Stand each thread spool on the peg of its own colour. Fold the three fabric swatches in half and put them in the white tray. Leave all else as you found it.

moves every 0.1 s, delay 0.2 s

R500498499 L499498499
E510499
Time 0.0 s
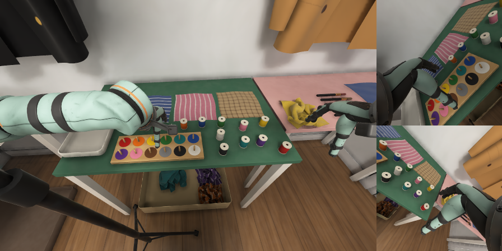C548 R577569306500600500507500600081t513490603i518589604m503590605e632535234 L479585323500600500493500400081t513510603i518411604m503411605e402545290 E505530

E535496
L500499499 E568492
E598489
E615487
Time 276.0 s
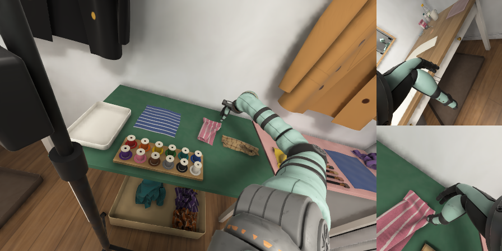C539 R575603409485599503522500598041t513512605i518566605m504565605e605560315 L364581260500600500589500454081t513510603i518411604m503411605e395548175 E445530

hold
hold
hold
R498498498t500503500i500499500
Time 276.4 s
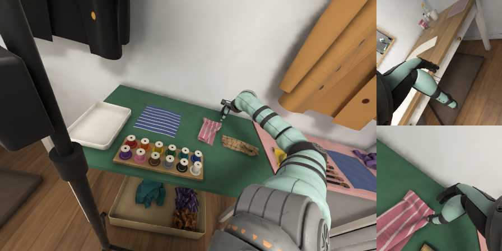C539 R575603410486599503522500598041t513512605i518566605m504565605e605559316 L364581260500600500589500454081t513510603i518411604m503411605e395548175 E445530

R496498498t500509499i500495500m500498500
R493498497t500503500i500498500m500499500
R489498496500500499500t500509499i500494500m500496500
R485498496500499499500t500497500i500501500m500500501
R481498495m500501500
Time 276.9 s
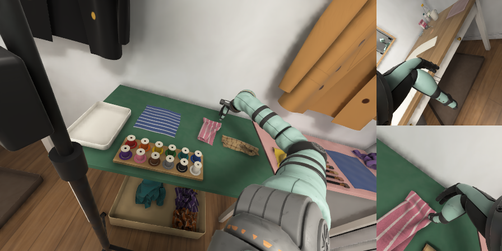C539 R572603409487599503522500598034t513518604i518563605m504564605e604559316 L364581260500600500589500454081t513510603i518411604m503411605e395548175 E445530

R476499493500499499500m500501500
R473499492499499499500
R469499492499499499500
R465499491500498499500
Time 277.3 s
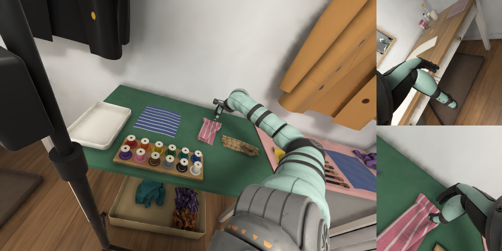C539 R565603407488599503521500598035t513516604i518564605m504564605e603558318 L364581260500600500589500454081t513510603i518411604m503411605e395548175 E445530

R461499491500498499500
R459499490500498498500
R457499489500498498500
R456499489499498499500
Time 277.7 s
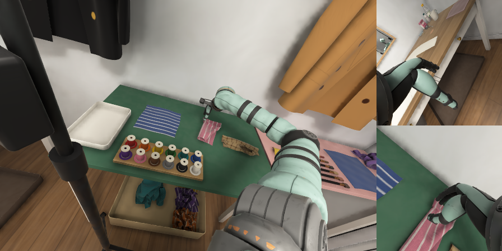C539 R547604404491600502518500598037t513515604i518564605m504564605e596552325 L364581260500600500589500454081t513510603i518411604m503411605e395548175 E445530

R456499489499498499500e469470520
R457499489500498499500e465467519
R462498490500498499500e472490516
R467497491e482518513
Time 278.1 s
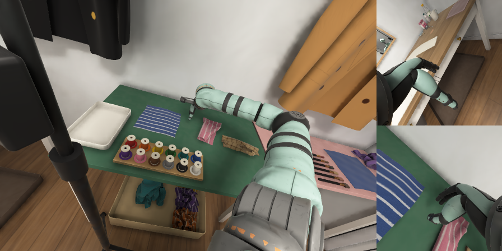C539 R527605399494600501515500599037t513515604i518564605m504564605e584541333 L364581260500600500589500454081t513510603i518411604m503411605e395548175 E445530

R465499490499498499500e481537513 Le500502502
R460500489499498498500
R455499489500498498500
R454500489500497499500
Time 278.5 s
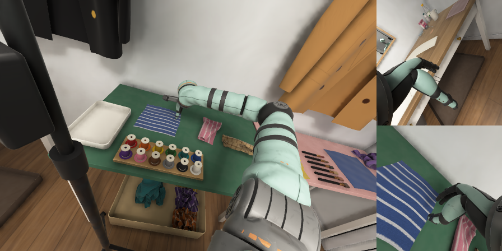C539 R514604396495600501514500599037t513515604i518564605m504564605e578547337 L365580260500600500589500454081t513510603i518411604m503411605e395548175 E445530

R455498489500497499500
R456498489500498499500
R459499490500499499500
R462501490500499499500
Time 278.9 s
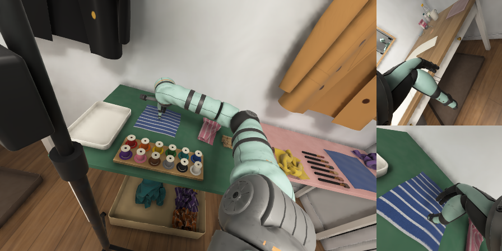C539 R494605392499600500510500599037t513515604i518564605m504564605e563562342 L364581260500600500589500454081t513510603i518411604m503411605e395548175 E445530

R468505491
R475511493
R484516495
R492518497
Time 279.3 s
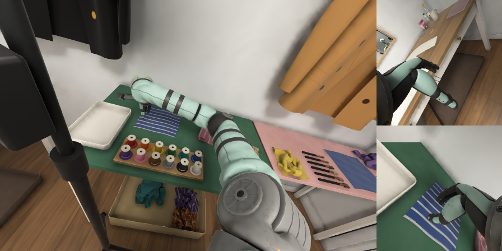C539 R477607388501600499509501600037t513515604i518564605m504564605e547569343 L365581260500600500589500454081t513510603i518411604m503411605e395548175 E445530

R498516498
R501514499
R501510499
R500505499
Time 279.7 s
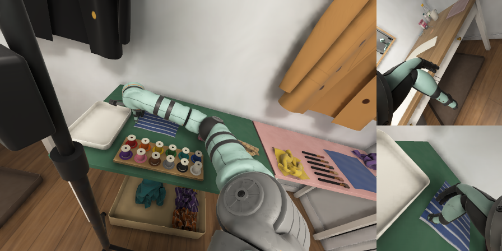C539 R472615387500600500509500600037t513515604i518564605m504564605e543574342 L365581260500600500589500454081t513510603i518411604m503411605e395548175 E445530

R500502499
hold
hold
hold
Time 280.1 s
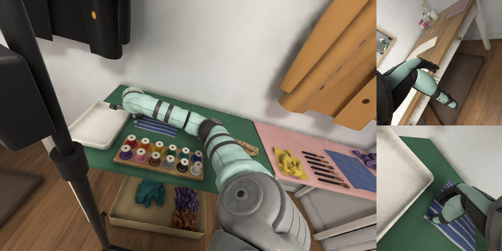C539 R472619387500600500509500600037t513515604i518564605m504564605e542575342 L365581260500600500589500454081t513510603i518411604m503411605e395548175 E445530

hold
R501498499
R501499499
R501500499
R501501499
R501501499500499500500
hold
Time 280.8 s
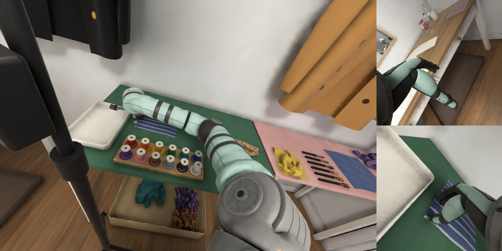C539 R472619387500600500509500600036t513515604i518564605m504564605e542575342 L365581260500600500589500454081t513510603i518411604m503411605e395548175 E445530

R501501499500500500500m500501500
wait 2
Rt500505500i500496500m500496500
hold
Rm500496500
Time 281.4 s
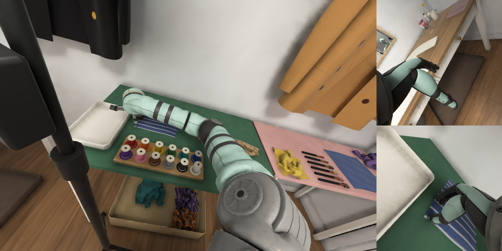C539 R472620388500600500508500600036t513515604i518564605m504564605e542576342 L365581260500600500589500454081t513510603i518411604m503411605e395548175 E445530

R500502499i500495500m500495500
Rt499500500m500496500
Ri500495500m500496500
R501502499i500494500m500495500
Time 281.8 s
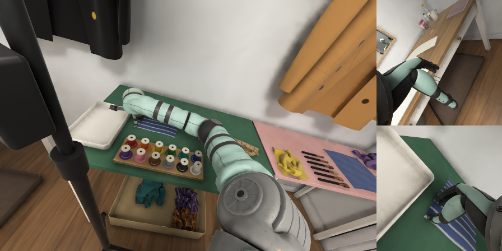C539 R472619388500600500508500600032t513515605i518562605m504558605e542576342 L365581260500600500589500454081t513510603i518411604m503411605e395548175 E445530

Rt500501500
Ri500499500m500495500
Rm500495500
R501501498m500495500
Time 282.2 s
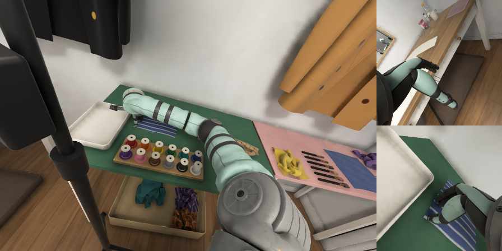C539 R472619388500600501508499600030t513514605i518561606m504554605e542576342 L364581260500600500589500454081t513510603i518411604m503411605e395548175 E445530

Rm500495500
R501502499m500495500
Rm500495500
Rm500495500
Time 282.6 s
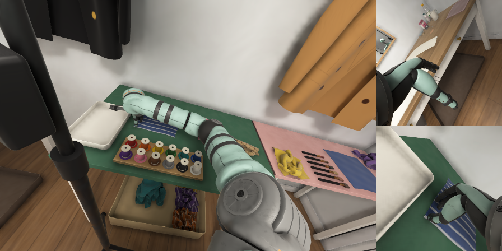C539 R472619388500600500508500600027t513515605i518561606m504547605e543576342 L365581260500600500589500454081t513510603i518411604m503411605e395548175 E445530

Rm500495500
Rm500495500
Rm500495500
Rt500509499i500494499m500498499
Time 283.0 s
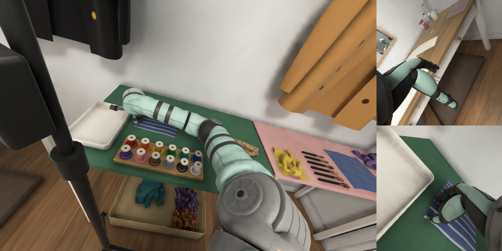C539 R472619388500600500508500600025t513515605i518561606m504543606e542576342 L364581260500600500589500454081t513510603i518411604m503411605e395548175 E445530

Rt501521495i500487496m500494496
Rt503530491i499480494m501491494
R500501498t503528490i499480493m501491495
R500500498i499486495m501492496
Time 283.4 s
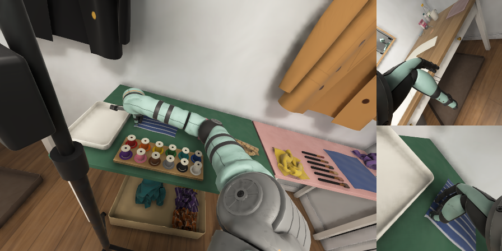C539 R472620388500600500508500600002t513530602i517551603m503538603e543576342 L365581260500600500589500454081t513510603i518411604m503411605e395548175 E445530

hold
R500501498t501516493i500489496m502491496
R500502499i500489496
Rt501517492i500488496
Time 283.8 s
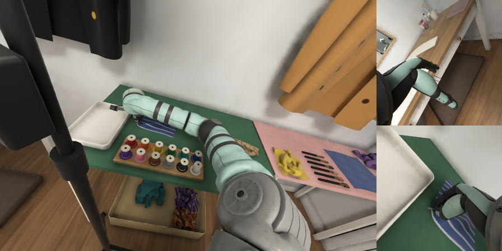C539 R472620388500600500508500600000t515534601i516546602m504537604e542576342 L365581260500600500589500454081t513510603i518411604m503411605e395548175 E445530

Rt501518491i500487495
R501502498t502519491
Rt502520491
Ri502487494
Ri502486494
R501502499
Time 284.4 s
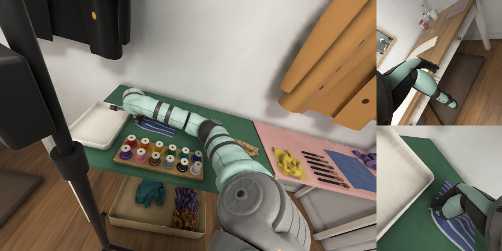C539 R472620388500600500508500600000t514534602i514545603m503536604e542576342 L364581260500600500589500454081t513510603i518411604m503411605e395548175 E445530

Rt501520490
Rm501495497
hold
Ri498484493
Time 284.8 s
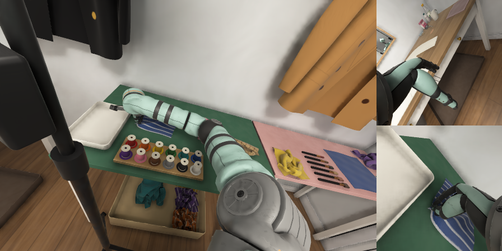C539 R472619388500600500508500600000t515536602i518546604m505530600e542576342 L364581260500600500589500454081t513510603i518411604m503411605e395548175 E445530

R501502499
hold
hold
R501501499i495488494
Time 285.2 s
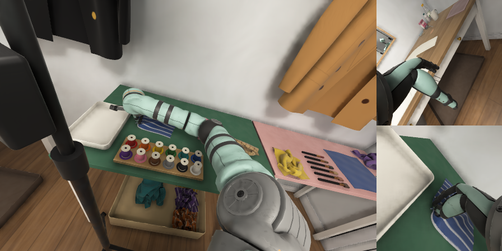C539 R472620388500600500508500600000t514539601i521543604m504530601e542576342 L364581260500600500589500454081t513510603i518411604m503411605e395548175 E445530

R501498500t502517491i495489494
R503496501500499502500
R505493503500497505500t502510495i496495497
R507488504500496507500
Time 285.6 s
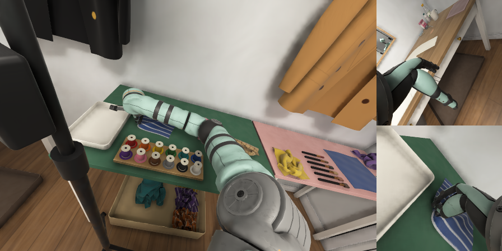C539 R472619388500600500508500600000t514547597i520536601m504530601e543575342 L364581260500600500589500454081t513510603i518411604m503411605e395548175 E445530

R508485504499496508500t502506497i498495498
R509485505499496509500i500495497
R507490504499498506500t504507496
R503495501i498495497
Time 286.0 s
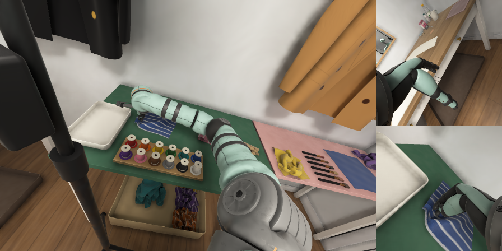C539 R474615389491600499503501600000t511547597i516536600m505530600e550573342 L365581260500600500589500454081t513510603i518411604m503411605e395548175 E445530

R500498499500500501500m500502499
Ri498496498
Rt501499501i498501501m500504501
Rt501495503i500503502m499505503
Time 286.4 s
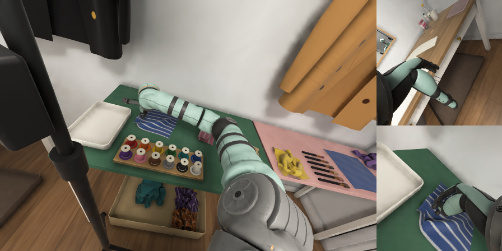C539 R475613390485599498501502600000t513549596i519535600m504531601e553571342 L364581260500600500589500454081t513510603i518411604m503411605e395548175 E445530

R500498499500500499500t501488505i502507502m499510504
R498498499500501498500t500478508i503516503m498516504
R496499500500502497500t499473509i502519503m498524505
R496499500501502496500t498472509i503518504
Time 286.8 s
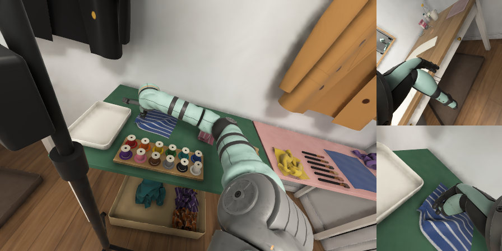C539 R475613390485599498501502600000t512549597i518538601m504532600e553571342 L365581260500600500589500454081t513510603i518411604m503411605e395548175 E445530

R495498500501502495500t498472508i503517504m498519506
R493499500501503494500t498472507m499514504
R493502501501504493500t499488501i500506501m500506501
R494503500501503493500t500496500i499502500
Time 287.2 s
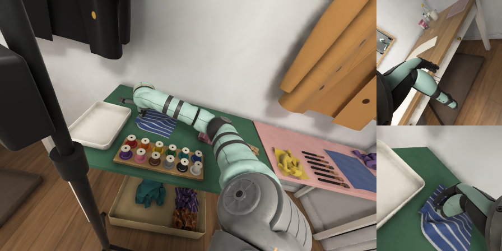C539 R473613391492600499504501600015t511527604i521555604m502554604e546572343 L365581260500600500589500454081t513510603i518411604m503411605e395548175 E445530

R496504499t501499500i498500501m501501501
R499505499t501500500i498499500m501500500
R501504499
R501503499t501501500i499499500
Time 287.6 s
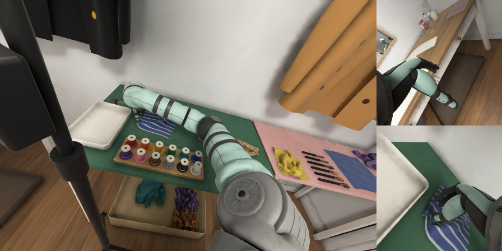C539 R471616391500600500508500600025t511520605i520559605m503558605e541574342 L365581260500600500589500454081t513510603i518411604m503411605e395548175 E445530

R500502499
Rt501501500i499499500
R501499499
hold
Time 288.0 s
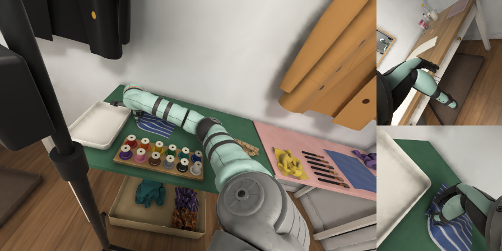C539 R471618391500600500508500600024t512521605i519558605m503557605e540575342 L365581260500600500589500454081t513510603i518411604m503411605e395548175 E445530

hold
hold
R500499498
R500500497
R501500497
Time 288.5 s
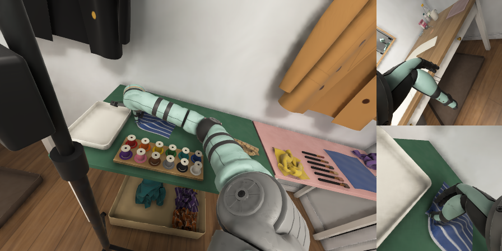C539 R471618391500600500508500600023t512521605i518557605m503557605e540575342 L365581260500600500589500454081t513510603i518411604m503411605e395548175 E445530

R501500498
R501500499
hold
hold
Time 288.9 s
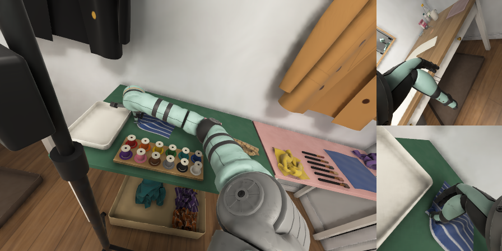C539 R471619391500600500508500600023t512521605i518557605m503557605e541575342 L365581260500600500589500454081t513510603i518411604m503411605e395548175 E445530

Rt501501500i500501500
R500499498t501505500i500496500m500496500
R500500499
R501501499t500505500
R501502499t500506499i500496500m500496500
Rt500506499i500496500m500496500
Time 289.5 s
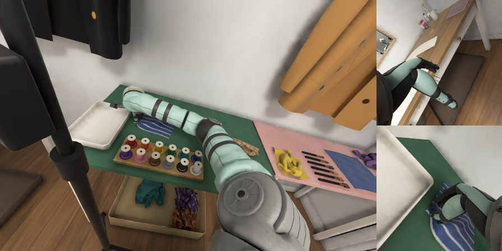C539 R471619391500600500508500600019t512523605i518555605m503555605e540575342 L365581260500600500589500454081t513510603i518411604m503411605e395548175 E445530

Rt500502499i500496500m500496500
Ri500495500m500496500
Ri500494500m500496501
Rt500501500i500494500m500496501
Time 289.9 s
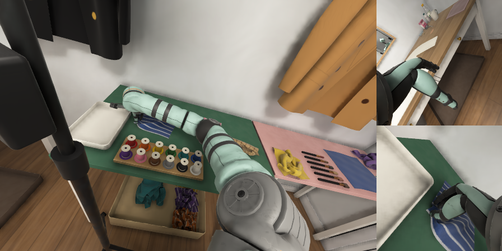C539 R469620390500600500507500600014t512524605i518552606m503550605e540576342 L364582259500600500589500455081t513510603i518411604m503411605e395549174 E445530

Ri500499499m500495500
R501501498m500494499
Rm500494499
Rm500494500
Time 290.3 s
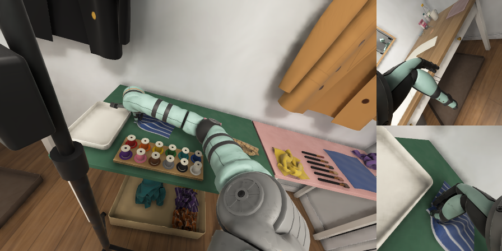C539 R470619391500600501508499600010t512525604i518549606m503546606e540575342 L364581260500600500589500454081t513510603i518411604m503411605e395548175 E445530

R501501498i499500500m500494500
Rt501506499i499498500m501498499
Rt501514496i499492498m501496497
Rt502520493i499488495m501494495
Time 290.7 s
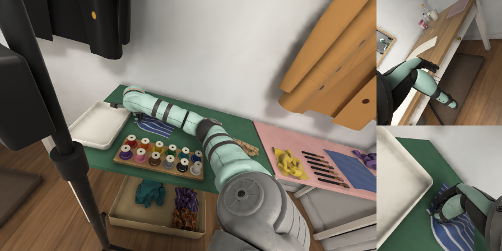C539 R471619391500600501508499600008t512525605i518549605m503542606e540575342 L365581260500600500589500454081t513510603i518411604m503411605e395548175 E445530

Rt502518493i500489495
Ri500491496
hold
R500501498m501493497
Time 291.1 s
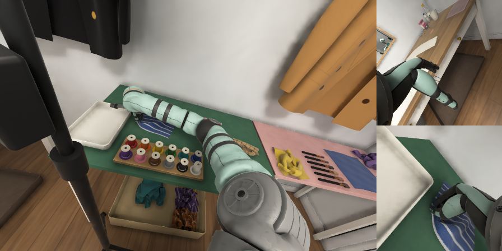C539 R471620391500600501508499600000t513531603i518545604m503542605e540575342 L365581260500600500589500454081t513510603i518411604m503411605e395548175 E445530

hold
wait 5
R502496500499500502500
R504493500499499505500
R506489501499499507500
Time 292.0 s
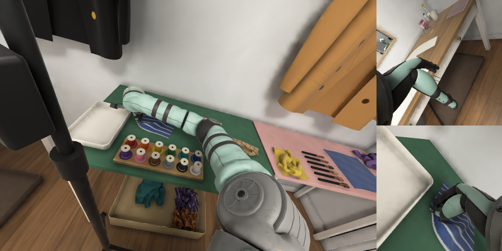C539 R471620391500600501508499600000t513531603i518545604m504542605e540576342 L364581260500600500589500454081t513510603i518411604m503411605e395548175 E445530

R508486501499499507500
R510484502498499508500
R511485503498499509500
R513486504498499510500t501516494
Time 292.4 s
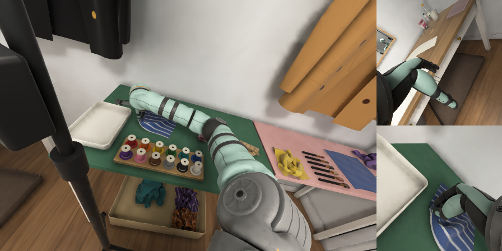C539 R473615392490599498506502600000t513531603i518545604m504541605e549572342 L365581260500600500589500454081t513510603i518411604m503411605e395548175 E445530

R515488504497500510500
R518490505497500510500
R520493505497501510500m500493496
R522495506496501510500
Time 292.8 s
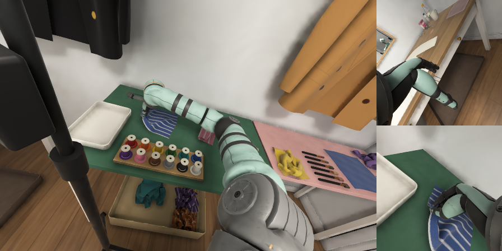C539 R479610394475597494505507600000t513532603i518545604m504541605e560568342 L365581260500600500589500454081t513510603i518411604m503411605e395548175 E445530

R524495508496501510500
R526495509497502510500
R526496509497504510500i499490496
R525496507496506509500
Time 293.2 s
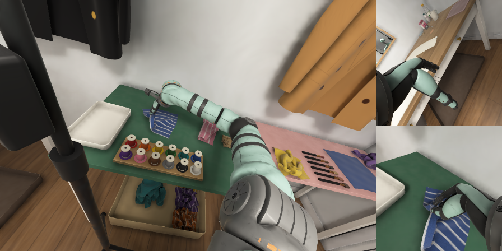C539 R488608397460591490505513599000t513532603i518545604m503541605e571565339 L365581260500600500589500454081t513510603i518411604m503411605e395548175 E445530

R524497504496508509500
R521498500497509509500m502493497
R518499496497509508500i498491496
R510499496498506504500
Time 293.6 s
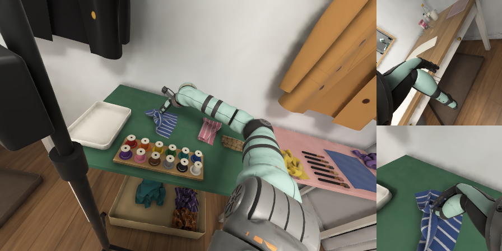C539 R497607400448585489511519598000t513531603i519544604m502541605e578562336 L364581260500600500589500454081t513510603i518411604m503411605e395548175 E445530

hold
hold
hold
hold
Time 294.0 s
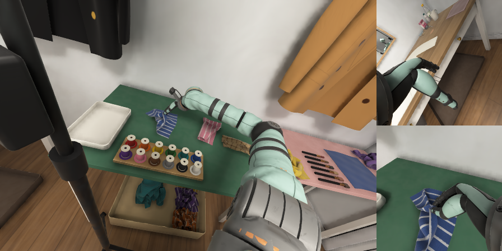C539 R501607400441580492518523596000t514531604i518544604m505541605e582561334 L364581260500600500589500454081t513510603i518411604m503411605e395548175 E445530

R501497498
hold
hold
R500497498500500501500
R499496496501501502500
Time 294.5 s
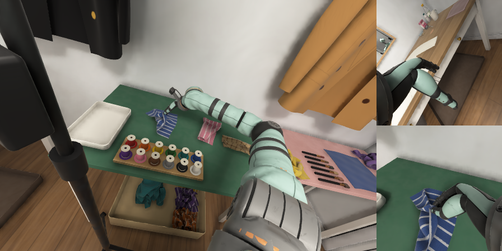C539 R501607399441580492518523596000t514531604i518544604m505541605e582561334 L364581260500600500589500454081t513510603i518411604m503411605e395548175 E445530

R497495493501501503500
R495494491501501503500
R493491489501502504500
R492490487502502506500
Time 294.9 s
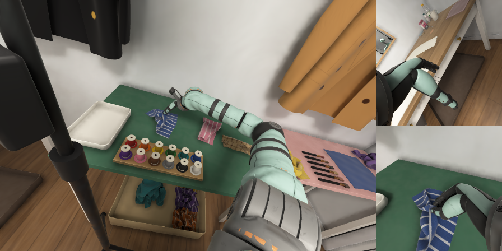C539 R501606398439579493518523596000t514531604i518544604m505541605e583561333 L364581260500600500589500454081t513510603i518411604m503411605e395548175 E445530

R490490485502502507500
R489490484502503507500
R490491484502503507500
R491492484502502506500
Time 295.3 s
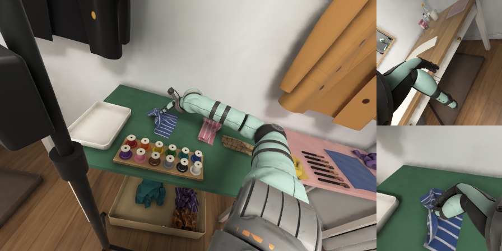C539 R496602393432573498520522596000t514531604i518544604m505541605e586563332 L364581260500600500589500454081t513510603i518411604m503411605e395548175 E445530

R492494486501501505500
R494495489501501504500
R496497493501501503500
R498498495
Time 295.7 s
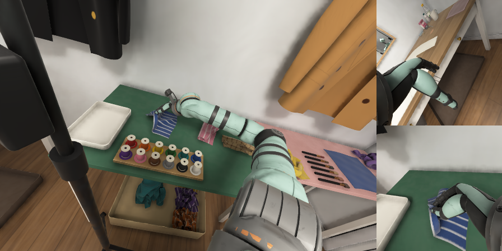C539 R492600387426568501521521596000t514531604i518544604m505541605e586566331 L364581260500600500589500454081t513510603i518411604m503411605e395548175 E445530

hold
R500498498
hold
hold
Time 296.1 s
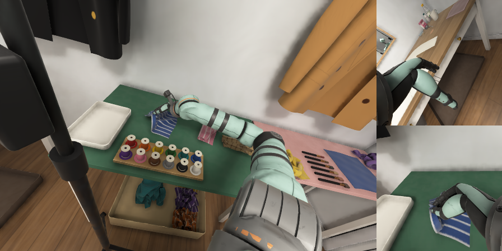C539 R490599385425566502521521596000t514531604i518544604m505541605e586568330 L364581260500600500589500454081t513510603i518411604m503411605e395548175 E445530

R502498499500501501500
R504499498
R507500497500500502500
R509501497500500503500
R512503497500501503500
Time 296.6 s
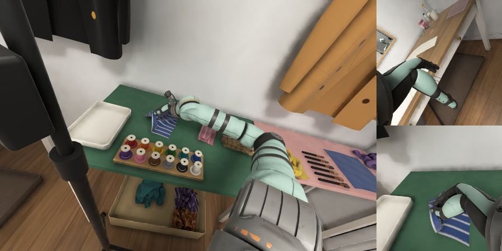C539 R491600385424565503522521595000t514531604i518544604m505541605e587568330 L364581260500600500589500454081t513510603i518411604m503411605e395548175 E445530

R514504496500501504500
R516506495500501505500
R517509494499502506500
R516510494499502506500
